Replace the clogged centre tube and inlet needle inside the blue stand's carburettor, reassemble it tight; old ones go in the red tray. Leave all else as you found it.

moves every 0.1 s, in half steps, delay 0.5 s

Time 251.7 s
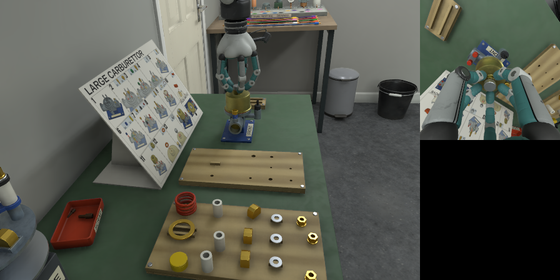C532 R513587464500600500465500406033t500475646i523492647m514520646r485520647l477492646e579479401

hold
hold
hold
Rt500503500i497501500m498498500r502497500l503501500
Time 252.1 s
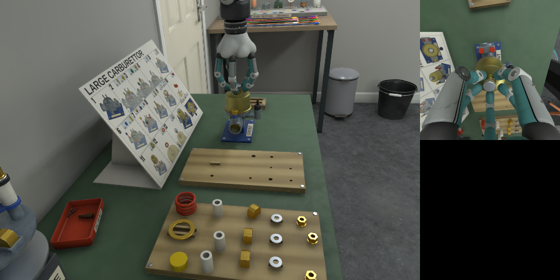C532 R513587464500600500541500409033t500475646i523492647m514520646r485520647l477492646e579479400

R501498498500504500500t500505500i495502500m497496500r503496500l504502500
R501498498500506500500r503496500l504502500
R501498498500506500500t500505500i495502500m497496500r503496500l504502500
R503498499499514502500t500504500i495502500m497496500r503496500l505501500
R503498499499526502500t500501500i495501500m497496500r503496500l505501500
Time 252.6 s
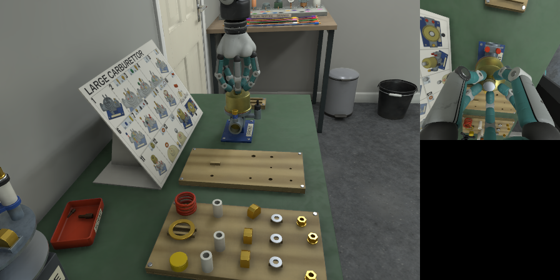C532 R513587464500600500556500417033t500476646i523492647m514519646r486520647l477492646e579479400

R503498499500542500500t500501499i498501499m499499499r501498499l502500499
R503498499501560498500t500509495i487504492m493490493r507489493l512504493
R502500501500578500500t500517490i478508484m487482485r513481485l522507485
R502498501500590500500t500521487i472510479m483477480r517476479l529508479
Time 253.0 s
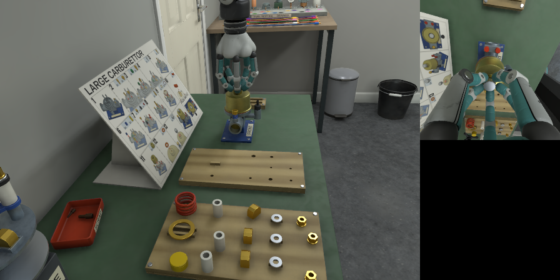C532 R513587464500600500552500415022t500481647i518494647m511515647r489516647l481494647e579479400

R503496499500596500500l528507480
R503496499500598500500l527507481
R503496499500598500500
R503496499500598500500
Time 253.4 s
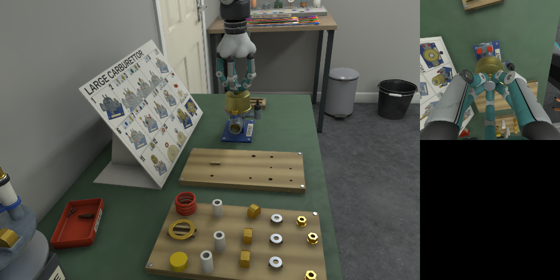C532 R513587464500600500516500401019t500482646i516495647m510513646r490514647l483495647e579479400

R503496499500598500500
R503496499500598500500
R504496500500598500500
R504496500500596500500
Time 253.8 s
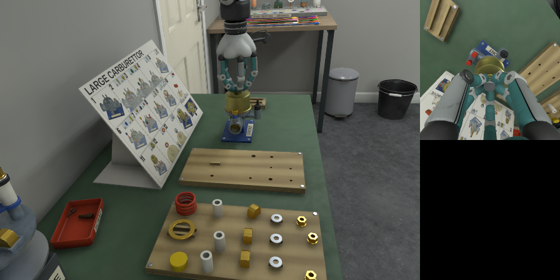C532 R513587464500600500446500416017t500483646i515495646m510513646r490514646l483495646e579479400

R504496500500596500500
R504496500500598500500
R504496500500598500500
R504496500500598500500
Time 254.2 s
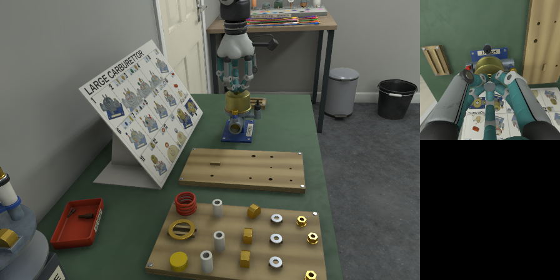C532 R513587464500600500403500474017t500483646i515495646m510513646r490514646l484495646e579479400

R504496500500598500500
R504496500500598500500
R504496500500598500500
R504496500500590500500
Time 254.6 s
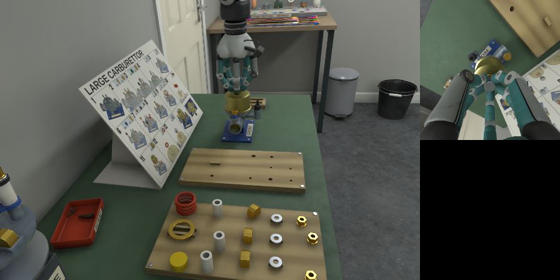C532 R512587464500600500411500546017t500483645i515495646m510513646r491514646l484496646e579479400

R504496500500556500500m483478481l527506481
R504496500500520500500
hold
hold
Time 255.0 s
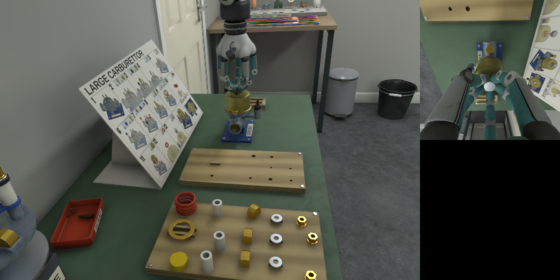C532 R512587464500600500466500594017t500483646i516495646m510513646r491514646l484496646e579479400

R504496500500522500500
R504496500500544500500
R504496500500558500500
R504496498500566500500r515476480l527506481
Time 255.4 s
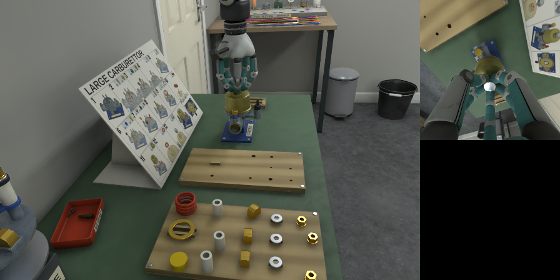C532 R512587464500600500501500600017t500483646i516495646m510513646r491514646l484495646e579479400

R504496498500570500500
R503496499500570500500
R503496499500570500500
R504496498500564500500
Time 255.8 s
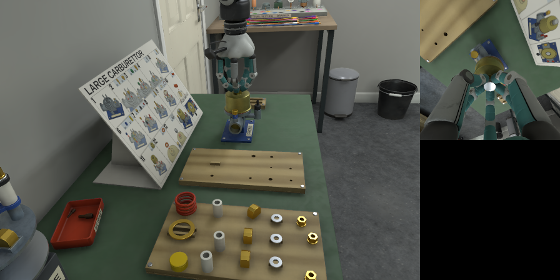C532 R512587464500600500523500597017t500483646i516495646m510513646r491514646l484495646e579479400

R504496498500540500500
hold
hold
hold
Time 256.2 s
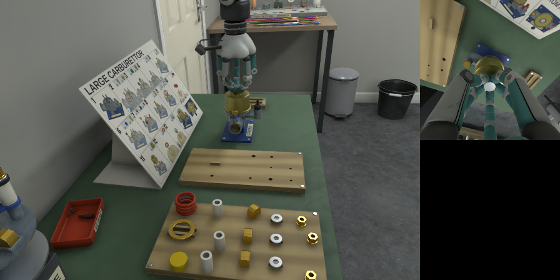C532 R512587464500600500569500573017t500483646i515495646m509513646r490513646l484495646e579479400

R503496499500522500500
R503496499498544499500
R503496499500558500500
R504496498500566500500
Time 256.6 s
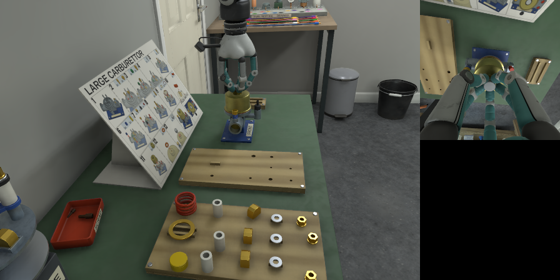C532 R513587464500600500584500554017t500483646i516495646m509513646r490513646l484495646e579479400

R504496498500570500500
R503496499500570500500
R503496499500570500500
R503496499500564500500
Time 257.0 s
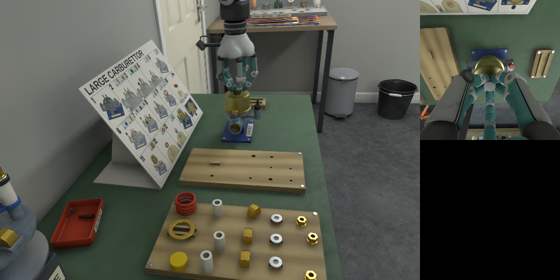C532 R513587464500600500594500534017t500483646i515495646m509513646r490513646l484495646e579480401

R503496499500540500500
Rt500519489i473510480m483479482r515477481l528504481
hold
hold
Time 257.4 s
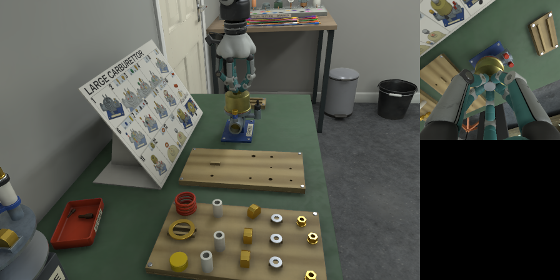C532 R513587464500600500598500482017t500483646i515495646m510513646r491513646l484495646e579480400

Rt500510495i486506492m491489492r508487492l515502492
R503494499500496500500t500500499i499500500m500499500r501500500l500501500
Rt500499500i501500500m500501500r500501500l499500500
R503496499500494500500r500500499
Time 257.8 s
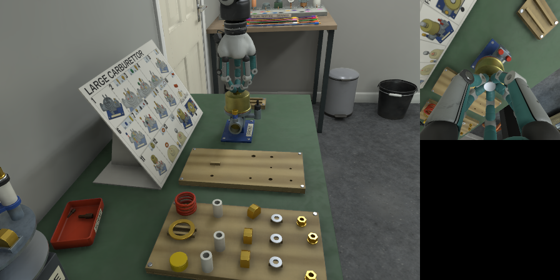C532 R513587464500600500591500459017t500483646i515495646m510513646r491514646l484496646e579480401

R503498499500486500500t500500499i500500499m500500499r500500499l500500499
R503498499500476500500t500500499i500500499m500500499r500500499l500500499
R503498499500458500500t500496499i504499499m503503499r498503499l497499499
R501496498500440500500r497504499l496499499
R501498498500418500500i503499500m502503500r498503500
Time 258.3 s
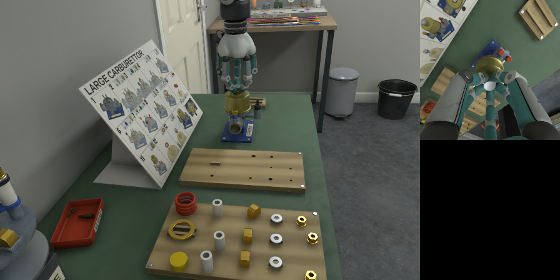C532 R513587464500600500592500461021t500481646i517494647m511514646r490516647l481495647e579479400

R503498499500402500500t500499501i503499501m501503501r498502501l498499501
R503498499500396500500
R502498501500396500500m501502501
R503498499500396500500t500499500i501500500l500499500
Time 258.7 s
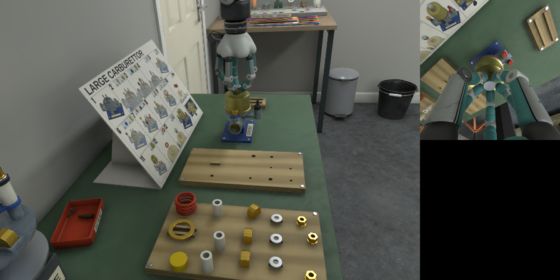C532 R513587464500600500599500486025t500478646i519493646m512515645r489517645l480494646e579479400

R503498499500394500500r499500500l500499500
R501498498500394500500
R501500498500396500500
R503500499500396500500
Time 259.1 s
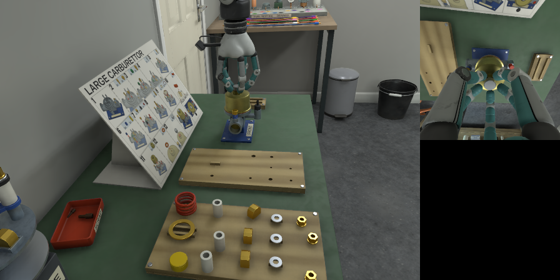C532 R513586464500600500583500556031t500476646i522492647m514519646r487519646l477493646e579479400

R502498501500394500500
R502498501500394500500
R503498499498396499500
R503498499498396499500
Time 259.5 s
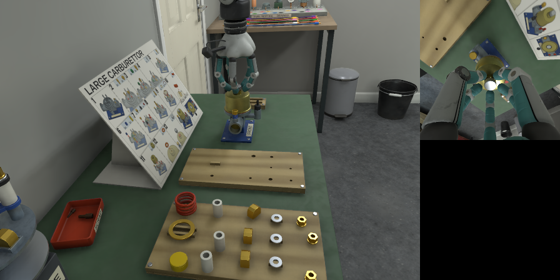C532 R513586464500600501518499598032t500475646i523492646m514519646r486519646l477493646e579479400

R503498499500402500500
R503498499500438500500
hold
hold
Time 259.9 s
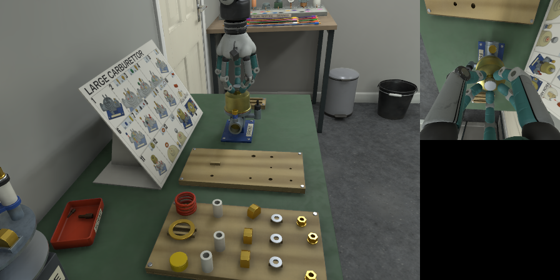C532 R513587464500600501441500581032t500475646i523492646m514519646r486519646l477493646e579479400

hold
R501498498t500503500i497501500m498498500r501498500l503501500
Rt500504500i496502500m497497500r502497500l504501500
Rt500504500i495502500m497496500
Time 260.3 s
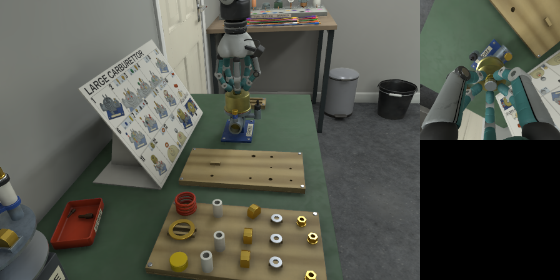C532 R513587464500600500407500536032t500475646i523492646m514519646r486519646l477493646e579479400

R502498501499502502500t500504500i495502500m497496500r502497500l504501500
R502498501499512502500t500504500i495501500m497496500r502497500l504502500
R503498499502524501500t500504500i495501500m499498500r503497500l504502500
R503500499502536501500i500500499m500500499r503497500l505502500
R503500499500548500500t500503498i493503496m495494496r503496497l506501497
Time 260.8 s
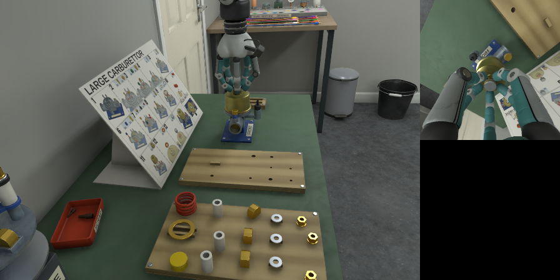C532 R513587464500600500407500537027t500478646i520493647m512517646r487517646l480493646e579479400

R502500501498562499500t500511494i483507490m488486490r508486491l516503490
R501500498500574500500t500515491i476510485m483480485r511480486l522504485
R501498498500578500500t500514492i479510486m484484487r509482488l520503487
R503498499500572500500t500515491i478512485m483483485r510480486l522503486
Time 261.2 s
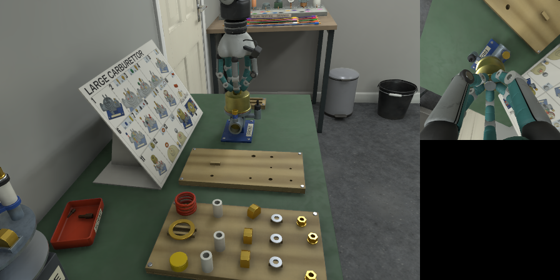C532 R513586464500600500412499548021t500482647i517494648m512515647r489516647l482495647e580479400

R503498499500544500500t500517490i476513483m481481483r511478484l525503484
R503498499500516500500t500519488i474515480m479479481r512476482l527504481
Rl527503481
Rr512475482
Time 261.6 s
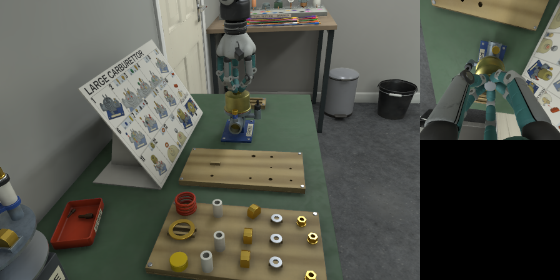C532 R513587464500600500446500584018t500484646i515492646m512512646r492515646l484497646e579479400

R502496501500504500500i474516479m478480480l527502481
R502496501500522500500
R503496499502544501500i475517480r511475482l528502481
R503496499502560501500
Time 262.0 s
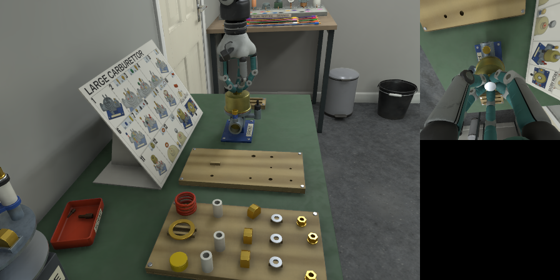C532 R513587464500600500470500596017t500484646i515492646m512512646r492515645l484497646e579480400

R502496501500568500500
R502496501500570500500
R502496501500570500500i475518480m477481481l528501481
R502496501500572500500
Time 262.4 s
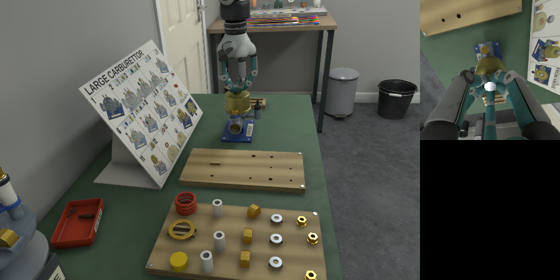C532 R513587464500600500481500598017t500484646i515492646m512512646r492514645l485496646e579480401

R502496501500568500500
R503496499500542500500
Ri475519480r510475482l528500481
hold
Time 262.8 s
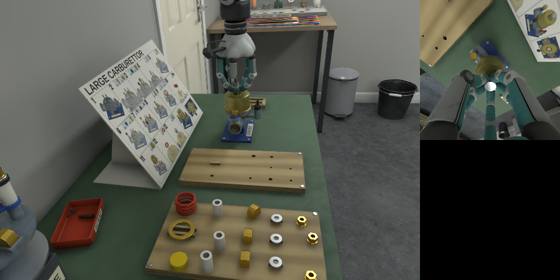C532 R513587464500600500531500595017t500484646i515493646m512512646r491514645l485496646e579479400

Rt501519488m476482480r510474481l528499481
Rt501514492i479512485m484484487r508480487l522500487
R502496501500500500500t500505497i493506496m493495496r503493496l508500496
R502496501500498500500t500499500i501500500m501500500r500501500l500501500
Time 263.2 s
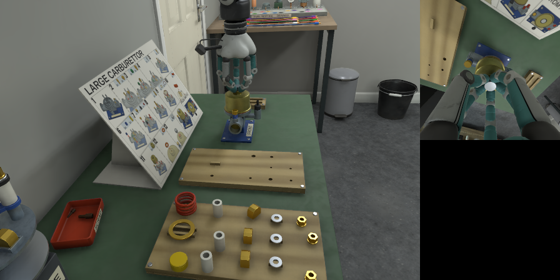C532 R513587464500600500564500577017t500484646i515493646m512512646r491514645l485496646e579479400

R503496499500496500500m500501500l500500499
R503496499500494500500m500501500l500500499
R502498501500488500500t500500499i500501499m500501499r499500499l500499499
R502498501500476500500t500498499i502500499m501502499r498502499l498499499
